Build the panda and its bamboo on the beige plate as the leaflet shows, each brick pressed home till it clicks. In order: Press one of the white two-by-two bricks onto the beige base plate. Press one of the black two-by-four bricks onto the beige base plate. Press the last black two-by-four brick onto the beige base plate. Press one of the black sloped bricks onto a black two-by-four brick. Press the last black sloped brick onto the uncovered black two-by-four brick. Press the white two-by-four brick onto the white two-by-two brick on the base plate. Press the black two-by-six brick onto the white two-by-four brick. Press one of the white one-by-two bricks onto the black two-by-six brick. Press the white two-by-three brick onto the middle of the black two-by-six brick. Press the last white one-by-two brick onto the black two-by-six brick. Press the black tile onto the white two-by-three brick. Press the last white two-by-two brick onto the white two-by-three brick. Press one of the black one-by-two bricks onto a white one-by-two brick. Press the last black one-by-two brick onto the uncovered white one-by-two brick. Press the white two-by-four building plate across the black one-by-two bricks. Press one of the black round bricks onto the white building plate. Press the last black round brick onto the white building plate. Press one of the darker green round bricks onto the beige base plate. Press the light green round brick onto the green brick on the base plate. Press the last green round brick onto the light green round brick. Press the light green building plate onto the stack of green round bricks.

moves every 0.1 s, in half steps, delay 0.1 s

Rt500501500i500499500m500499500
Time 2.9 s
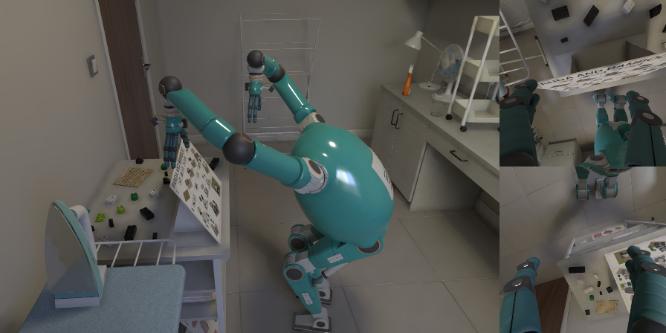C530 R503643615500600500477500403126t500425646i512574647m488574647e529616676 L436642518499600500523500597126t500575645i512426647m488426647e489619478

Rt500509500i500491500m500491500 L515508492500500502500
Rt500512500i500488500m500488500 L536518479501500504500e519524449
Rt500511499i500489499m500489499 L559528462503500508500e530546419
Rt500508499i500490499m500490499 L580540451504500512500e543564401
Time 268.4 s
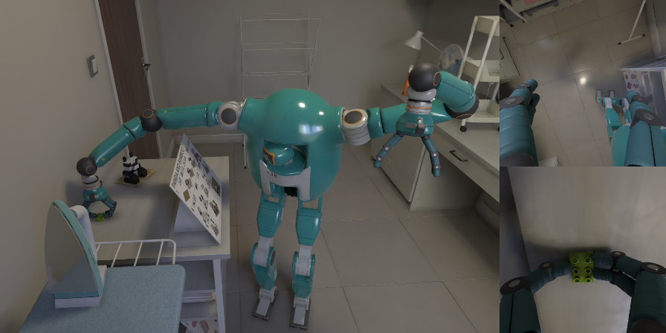C530 R344721533500600500599500517026t500477628i512520630m488520630e398636576 L604622456493597478405500530126t500575645i512426647m488426647e662597509

R503430564500508500500t500507498m500494499
R506432589500510500500t500507497i500494498m500494498
R505436599501512498500t500508497
R505442604501514498500
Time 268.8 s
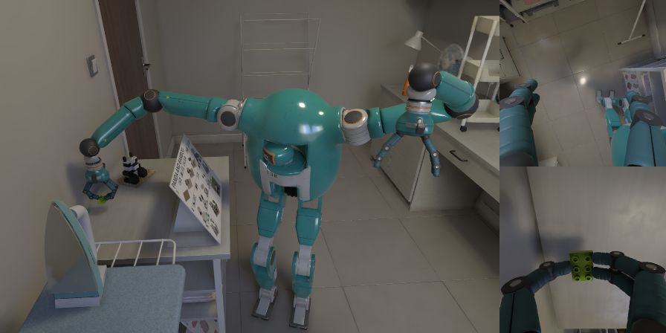C530 R345706547499600500599501511025t500477629i512520630m488520631e399619585 L604622456493597478405500530126t500575645i512426647m488426647e662597509

R506444602501516498500
R508444603498518499500e532416499
R507446605498520499500
R508452607501520498500
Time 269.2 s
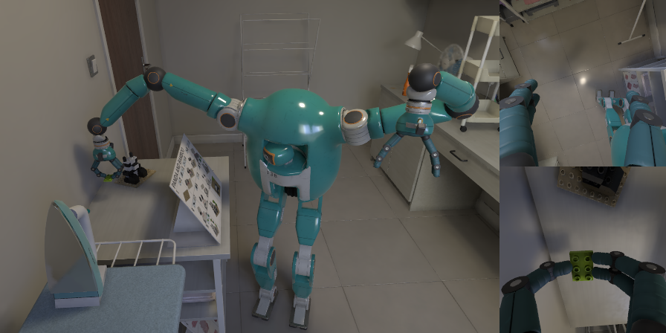C530 R347692572499600500600501497025t500477630i512520630m488520631e408593586 L604622456493597478405500530126t500575645i512426647m488426647e662597509

R506458611501520498500
R506464611500520500500
R507468614500518500500
R508472615501518498500
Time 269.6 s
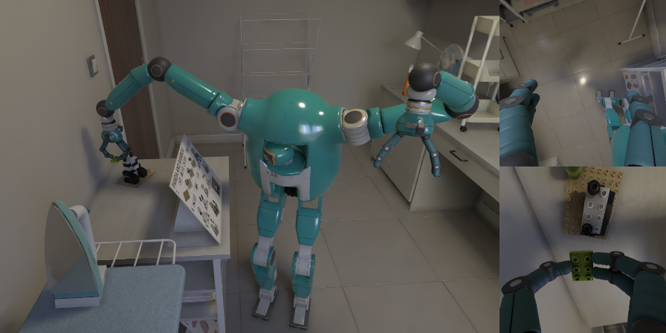C530 R348685593499600500599501484025t500477630i512520630m488520631e411588588 L604622456493597478405500530126t500575645i512426647m488426647e662597509

R506474615501518498500
R507488614501516498500
R507512609500514500500
R506548589500512500500
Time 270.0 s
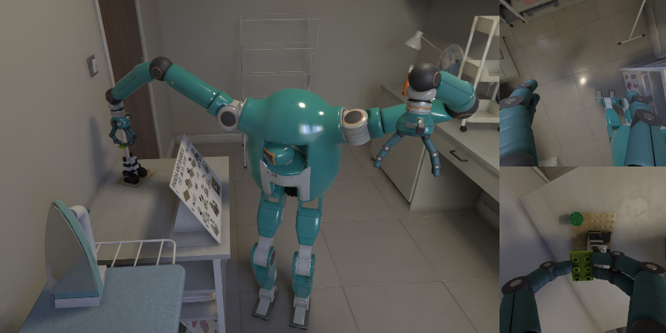C530 R350681621500600499596500471025t500477630i512520630m488520631e411590593 L604622456493597478405500530126t500575645i512426647m488426647e662597509

R504582554502508501500
R502590521503504499500
R502570505
R501544503
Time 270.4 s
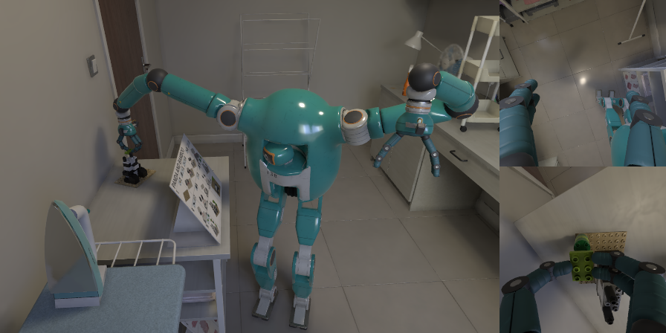C530 R351696628501600500594499467025t500477630i512520630m488520631e406600594 L604622456493597478405500530126t500575645i512426647m488426647e662597509

R500522500
R500508500
hold
hold
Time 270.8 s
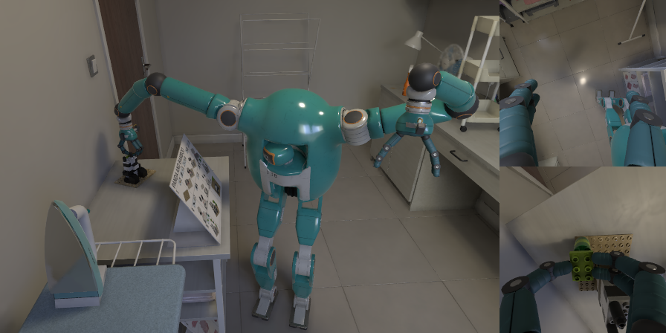C530 R351701628500600500594500467025t500477630i512520630m488520631e404604594 L604622456493597478405500530126t500575645i512426647m488426647e662597509

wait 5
R502506501501502503500
R503510504
R503510504
R501508503
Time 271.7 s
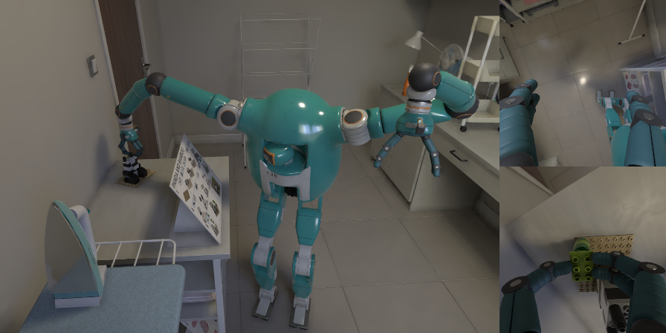C530 R351702629499600501594501466025t500477630i512520630m488520631e404604594 L604622456493597478405500530126t500575645i512426647m488426647e662597509

R500508500
R500508500
R500512500
R500516500
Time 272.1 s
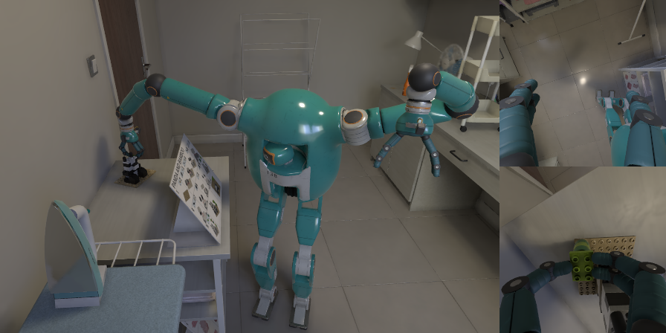C530 R351704629499600501594501466025t500477630i512520630m488520631e404605594 L604622456493597478405500530126t500575645i512426647m488426647e662597509

R500522500
R500528500500500500500
R501524498
R501520498
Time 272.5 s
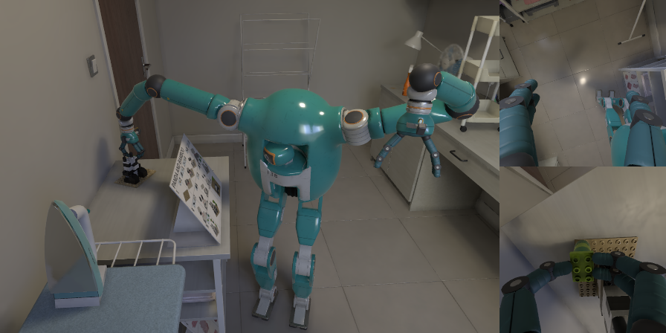C530 R351705629498600501594502466025t500478629i512520630m488520630e404606594 L604622456493597478405500530126t500575645i512426647m488426647e662597509

R501514498
R501508498
R501506498
hold
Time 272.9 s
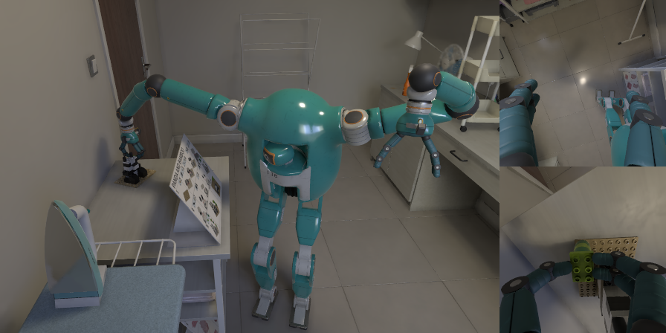C530 R351705629498600501594502466025t500478629i512520630m488520630e404606594 L604622456493597478405500530126t500575645i512426647m488426647e662597509

hold
R500504500t500504498i500496499m500496499
R500502500t500500499i500499500m500500499
Rt500498500i500502500m500502500
Rt500497500i500503500m500503500
Rt500496500i500505500m500505500
Rt500495500i500505500m500506500
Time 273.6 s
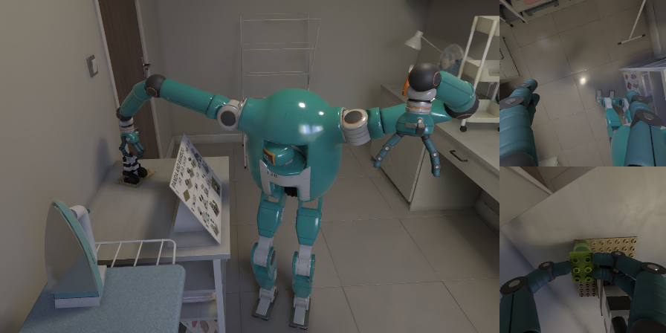C530 R351705629499600501594501466028t500476629i512521630m488521630e404606594 L604622456493597478405500530126t500575645i512426647m488426647e662597509

Rt500497500i500504500
Ri500503501m500503501
hold
hold
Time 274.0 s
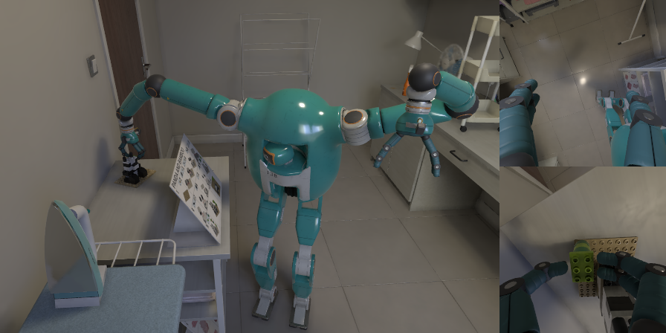C530 R351705629499600501594501466038t500472629i512527631m488527630e404606594 L604622456493597478405500530126t500575645i512426647m488426647e662597509

R500496500t500497500i500504500m500503500
R501486498t500493505i500512509m500511509
R504464497t500487513i500516515m500515515
R511440497t500477515i500520513m500520513
R528416490t500474510i500524507m500525507e539418507
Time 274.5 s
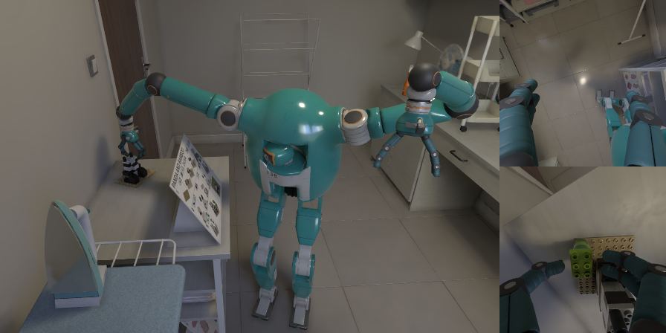C530 R352700628499600501594502466062t500461638i512541642m488541642e406600594 L604622456493597478405500530126t500575645i512426647m488426647e662597509

R545402483t500472505i500527503m500528503
R554400478t500479502i500522501m500523501
R554408478t500487500
R546426481t500494499i500505499
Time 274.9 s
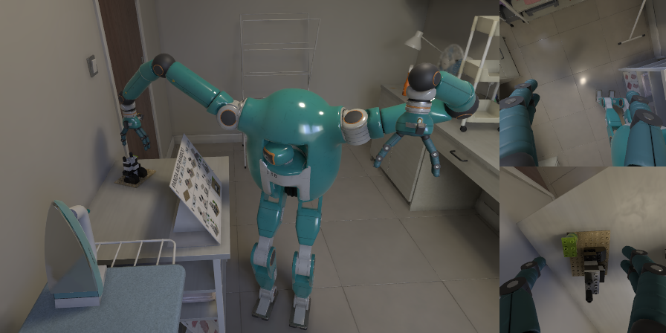C530 R360682625498600501594502466122t500431646i512569647m488570647e415583594 L604622456493597478405500530126t500575645i512426647m488426647e662597509

R532446485
R517472493
hold
hold
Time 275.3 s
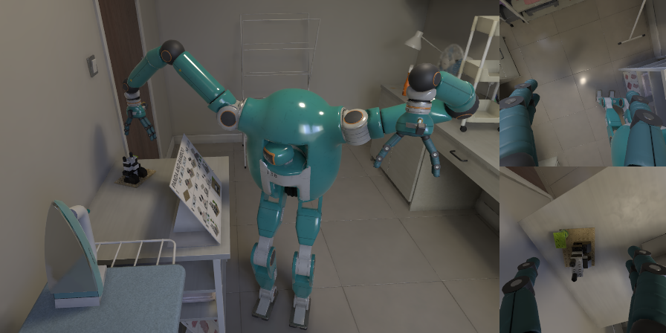C530 R368670622498600501594502466126t500425645i512574646m488574647e424573592 L604622456493597478405500530126t500575645i512426647m488426647e662597509

hold
hold
hold
hold
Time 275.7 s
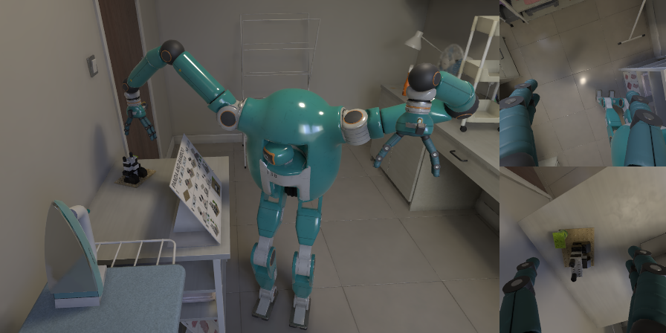C530 R367670622499600501594502466126t500425645i512574646m488574647e424573592 L604622456493597478405500530126t500575645i512426647m488426647e662597509

hold
hold
hold
hold
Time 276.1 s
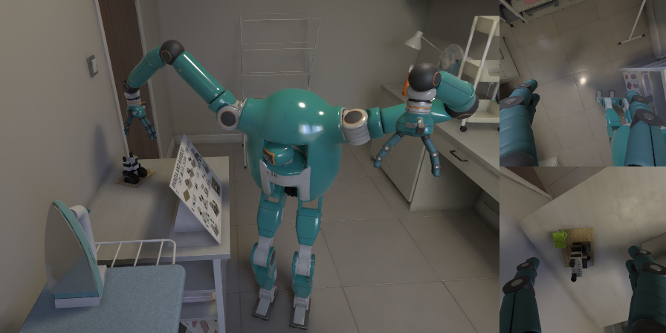C530 R367670622499600501594501466126t500425645i512574646m488574647e424573592 L604622456493597478405500530126t500575645i512426647m488426647e662597509

hold
hold
hold
hold
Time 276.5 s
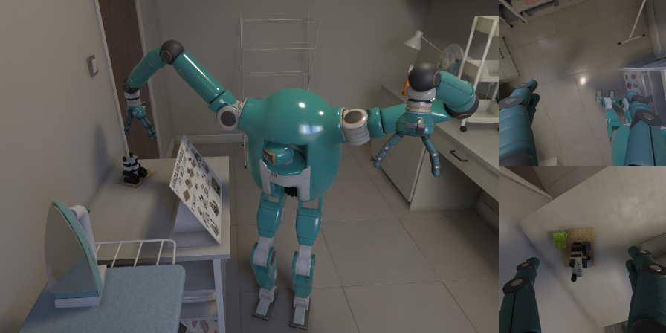C530 R367670622499600501594501466126t500425645i512574646m488574647e424573592 L604622456493597478405500530126t500575645i512426647m488426647e662597509

done
